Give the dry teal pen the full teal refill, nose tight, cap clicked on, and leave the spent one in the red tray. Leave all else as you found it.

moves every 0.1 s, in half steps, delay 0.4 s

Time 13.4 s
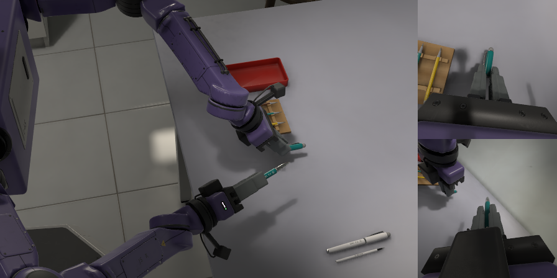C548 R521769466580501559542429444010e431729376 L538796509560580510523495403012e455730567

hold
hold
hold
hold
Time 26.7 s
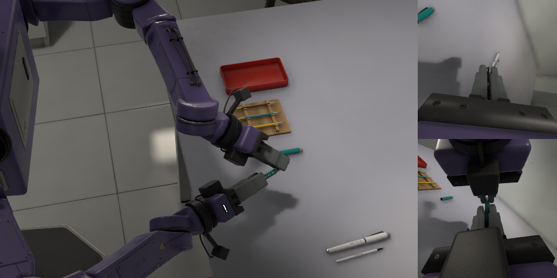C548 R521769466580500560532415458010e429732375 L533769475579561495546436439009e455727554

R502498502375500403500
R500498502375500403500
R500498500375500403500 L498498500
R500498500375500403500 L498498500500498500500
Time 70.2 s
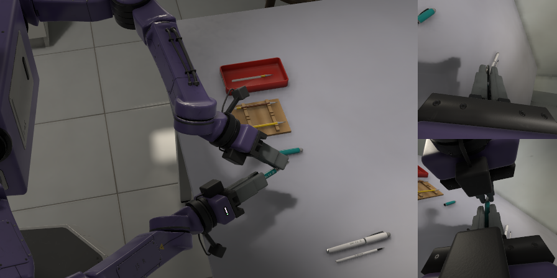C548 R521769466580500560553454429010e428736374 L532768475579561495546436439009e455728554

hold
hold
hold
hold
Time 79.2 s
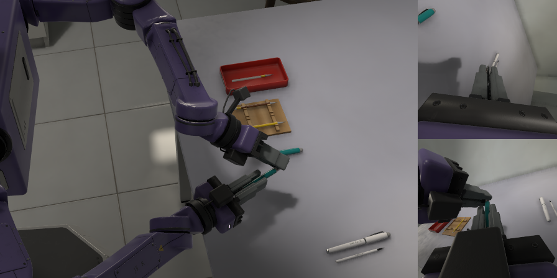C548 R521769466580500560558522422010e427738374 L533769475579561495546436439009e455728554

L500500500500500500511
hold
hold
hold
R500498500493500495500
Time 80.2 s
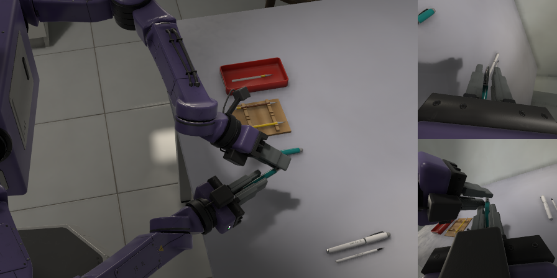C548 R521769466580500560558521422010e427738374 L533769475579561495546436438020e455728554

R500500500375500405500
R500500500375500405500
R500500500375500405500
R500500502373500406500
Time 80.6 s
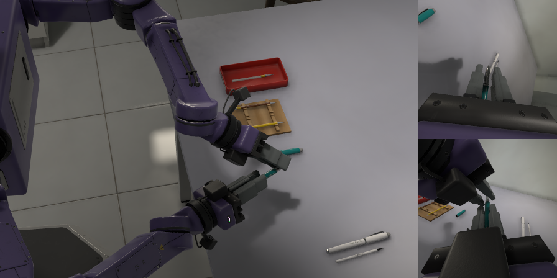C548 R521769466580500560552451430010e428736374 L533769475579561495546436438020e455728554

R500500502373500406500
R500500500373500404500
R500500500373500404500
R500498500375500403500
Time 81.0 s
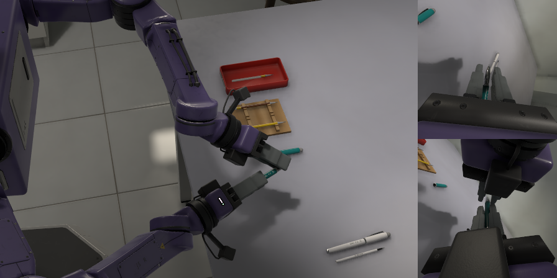C548 R521769466580500560514403481010e429732375 L533769475579561495546436438020e455728554

R500500500375500405500
R500500500375500405500
R498500500373500406500
R500500500373500406500
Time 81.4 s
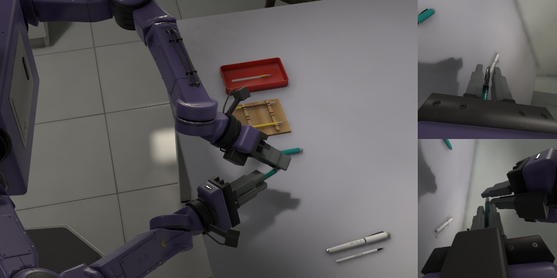C548 R521769466580500560467417545010e431728376 L533769475579561495546436438020e455728554

R500498502373500406500
R500500500373500406500
R500500500373500404500
R500500500373500404500e528444537
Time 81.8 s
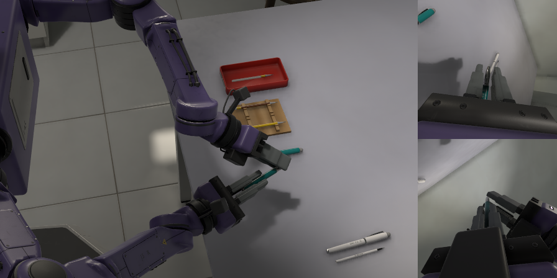C548 R521769466580500560441484579010e433723378 L533769475579561495546436438020e455728554

R500498500375500403500
R500498500375500405500
R500500500373500406500
R500500500373500406500
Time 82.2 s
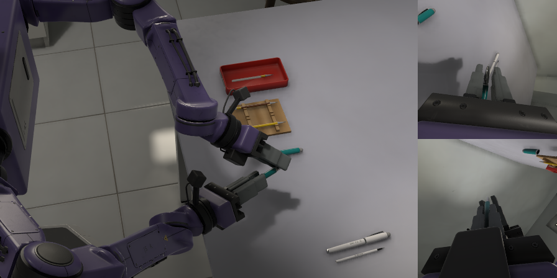C548 R521769466580500560450553568010e436718381 L533769475579561495546436438020e455728554

R500500500373500406500
R500500500373500406500e530440571
R500500500375500405500
R500498500375500405500
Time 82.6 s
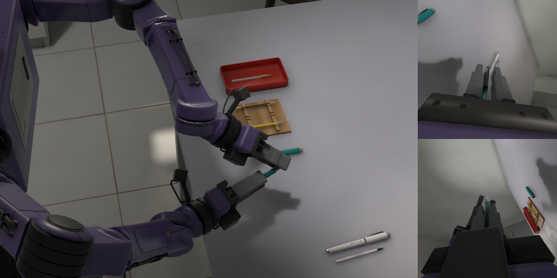C548 R521769466580500560495600506010e441707389 L533769475579561495546436438020e455728554

R500498500375500405500
R500498500373500406500e522454590 L500502500
R500500500379500409500
R500500502410500432500
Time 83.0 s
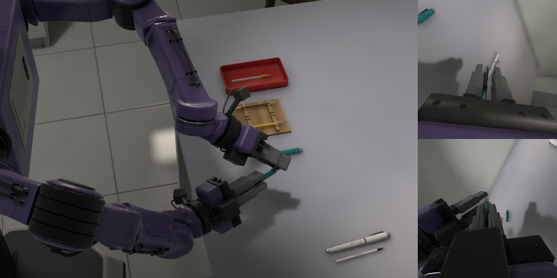C548 R521769466580500560541574446010e446699400 L533769475579561495546436438020e455728554

R500500502
R500500500476502481500
hold
R500500500
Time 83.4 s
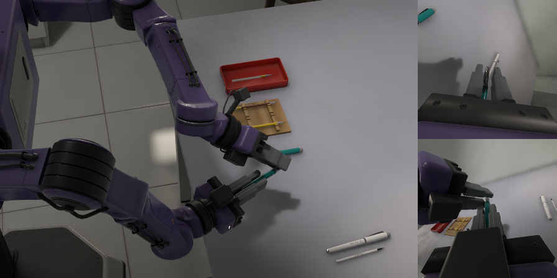C548 R521769466580501560560504420010e449693412 L533769475579561495546436438020e455728554

R500500500500500500500 L500498500500500500480
hold
hold
hold
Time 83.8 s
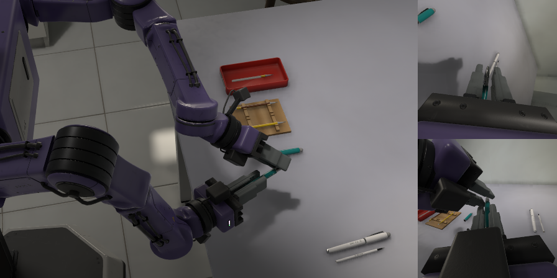C548 R521769466580500559559491420010e449692414 L533769475579561495546436438020e455729554

R500500500507500505500
R500500502537500528500
R500500502572500554500e488516449
R500500500603500577500 L498500500
R498500500618500587500
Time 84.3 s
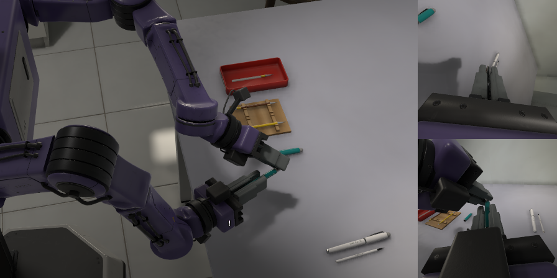C548 R521769466580500560559491420010e449692414 L533769475579561496546436438009e455728554

R498500500623500593500
R498498500625500593500 L498498500
R500498500625500595500e472550427
R500498500627500594500
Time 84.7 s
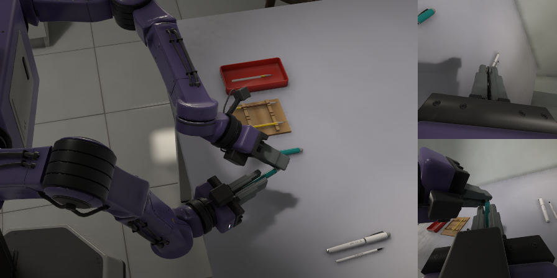C548 R522769466581500559557526422010e448694409 L533769475579561495546436438009e455728554

R500498500627500594500
R500498500627500592500
R500498500627500592500
R500498500627500592500
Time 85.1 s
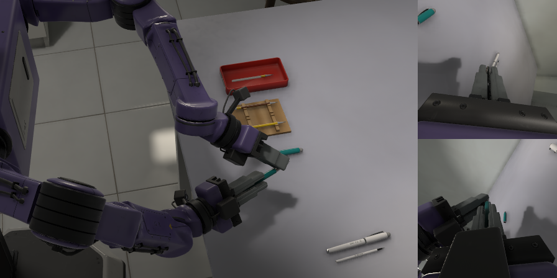C548 R521769466581501559523592468010e443703393 L533769475579561495546436438009e455728554

R500498500627500594500
R500498500625500595500 L500500498
R500498500625500595500e477546470
R500498500627500592500
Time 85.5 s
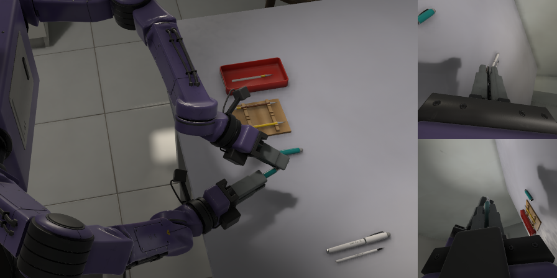C548 R521769466580500559481595525010e440711386 L533769475579561495546436439009e455728554

R500498500627500592500
R500498500627500594500
R500498500627500594500
R500498500627500594500
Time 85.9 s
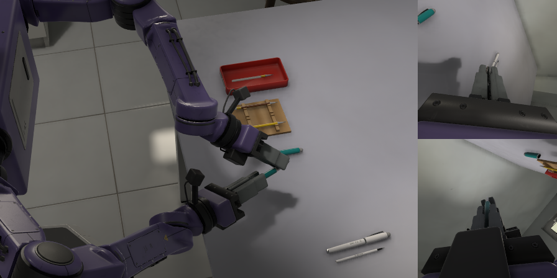C548 R521769466580501559443531576010e435721379 L533768475579561495546436439009e455728554

R500498500627500594500
R500498500627500594500
R500498500625500595500
R500498500625500595500
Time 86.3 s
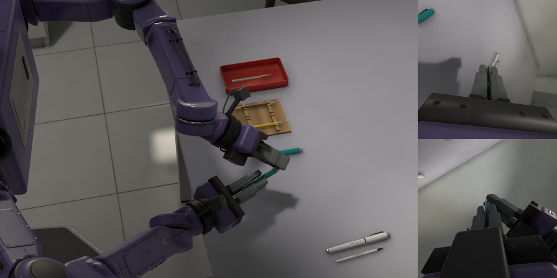C548 R521769466580500560448452570010e432727377 L533768475579561495546436439009e455728554

R500498500627500594500
R500498500627502594500
R500498500627502594500
R500498500627500594500
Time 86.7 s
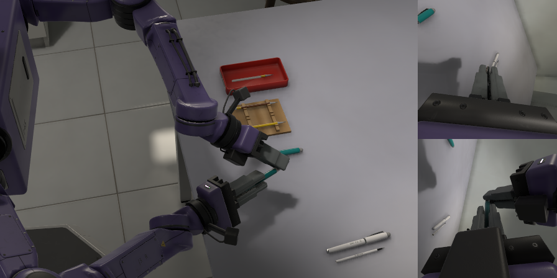C548 R521769466580501560486403519010e430731375 L533769475579561495546436439009e455728554

R500500500627500594500 L498500500
R500500500627500594500
R500500500627500594500
R500498500621500591500
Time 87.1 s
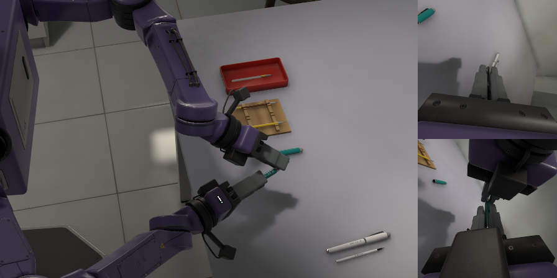C548 R521769466580501559528411463010e429733375 L533769475579561495546436439009e455728554

R500498500590500566500
R500498502555500540500
L500500500
hold
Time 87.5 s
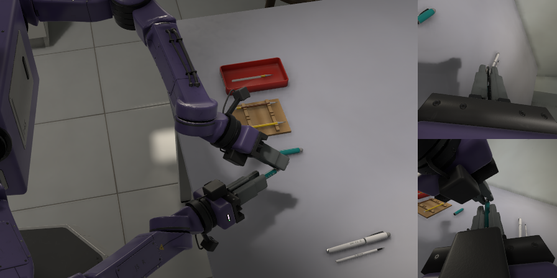C548 R521769466580501560559483421010e427737374 L533769475579561496546436438009e455728554

hold
hold
L500500500498500500521
hold
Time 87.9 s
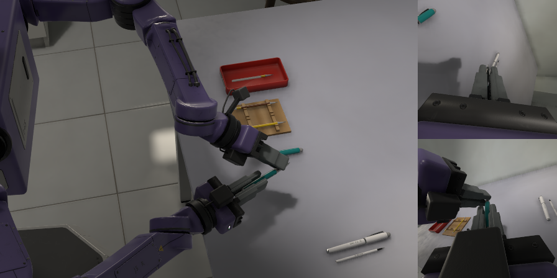C548 R521769466581501559558521421010e427738374 L532768475579561496546436438009e455728554

hold
hold
L500496504
L503480524502500500500
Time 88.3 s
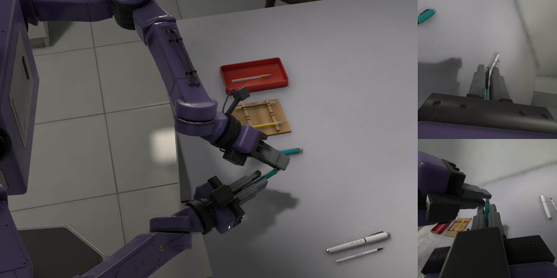C548 R521769466580500560558523422010e427738374 L532769475579561496546436438030e455728554

L506468550504502502500
L508486568515510506500
L509518578525518511500
L508550576536524516500
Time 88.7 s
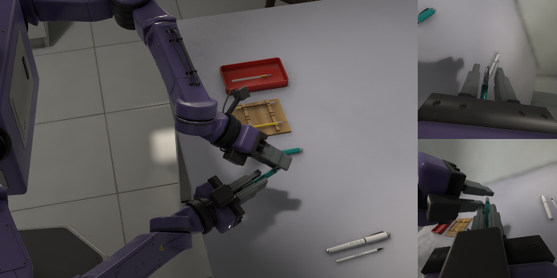C548 R521769466580500560558523422010e427738374 L533768476579561495546436439030e455728555

L508568572540526520500
L508574570542528519500
L506576570543528521500
L508576572542528519500
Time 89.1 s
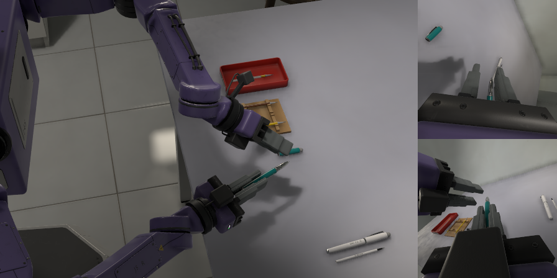C548 R521769466580500560558523422010e427738374 L534768486576565496544444429030e455726563

L508578572542528519500
L508578572544528519500
L508574568542528519500
L505566562538524518500
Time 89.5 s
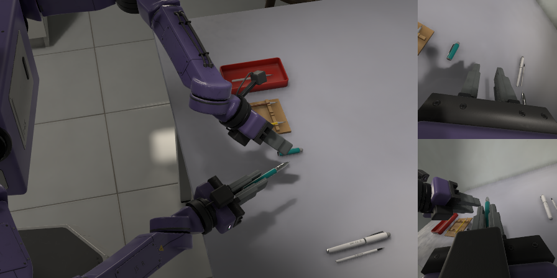C548 R521769466580500560558523422010e427738374 L535780496569572501537466413030e455727567

L504554552532520515500
L504536534521514510500
hold
hold
